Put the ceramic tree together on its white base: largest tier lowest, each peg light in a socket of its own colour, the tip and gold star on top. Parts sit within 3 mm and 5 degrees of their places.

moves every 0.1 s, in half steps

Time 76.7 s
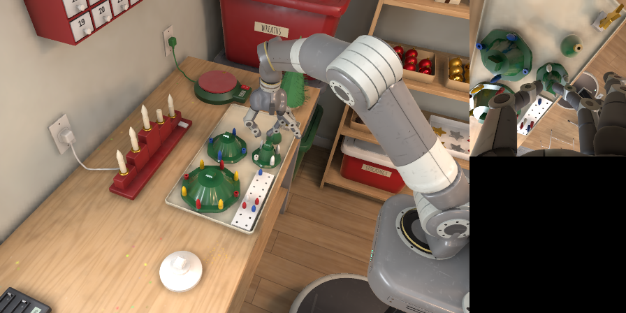C547 R525698467499600500599501512017t500479676i530611668m500519678r470611668e554588383

R492496410i500514489r500514490
R491524406i500511491m500501500r500511491
R492546414i500508494r500507494
R494558424
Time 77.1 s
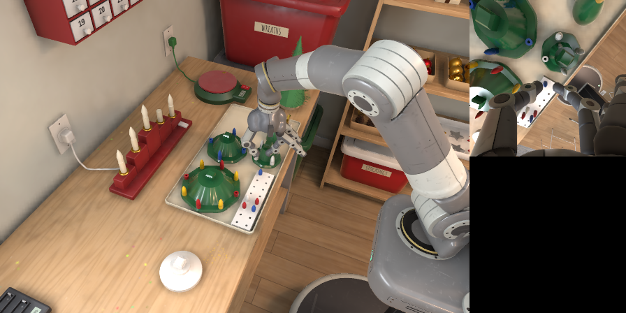C547 R523705447500600500599500512018t500478676i530624658m500520678r470623658e557584371

R496562452r500502498
R499558480
R500544496r500501499
R500528500
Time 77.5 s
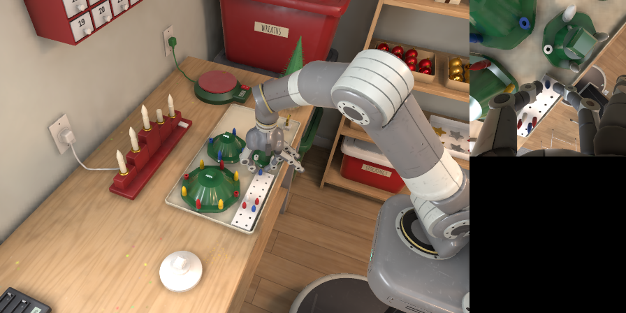C547 R522716443500600500599500512018t500478676i530624657m500520678r470624657e553587369

R502514500
R500504500
hold
hold
Rt500503500m500497500
